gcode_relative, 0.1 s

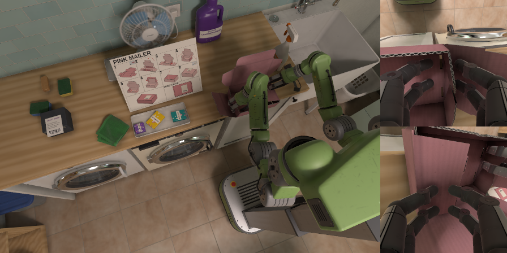R 514 -84 1003, 21 51 -83, -10 86 50, 14, tips 19 -15 147, 18 15 147, -18 14 147, -18 -15 147. L 475 113 946, 5 13 -99, 9 99 14, 31, tips 19 23 146, 18 -24 146, -18 -23 147, -18 24 146. Base. Camera 64 549 2021, 34 -14 -93, -34 -94 2

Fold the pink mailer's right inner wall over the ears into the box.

T1 G91 G1 X0.0 Y0.0 Z0.0 A0.0 B0.0 C0.0 S16.2
T2 G91 G1 X0.0 Y0.0 Z0.0 A0.0 B0.0 C0.0 S32.0
